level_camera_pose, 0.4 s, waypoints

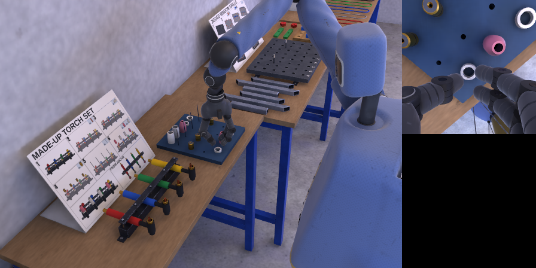R 14 944 1287, 1 100 0, 97 -1 26, 13, tips 0 -19 177, 15 17 178, -15 17 178. Base. Camera 998, -3 58 81, 100 5 0
R503736572501600500597499526013t500500500i500500500m500500500 B500500500

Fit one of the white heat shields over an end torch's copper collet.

R504743572501600500597499526006t500504500i500496500m500496500
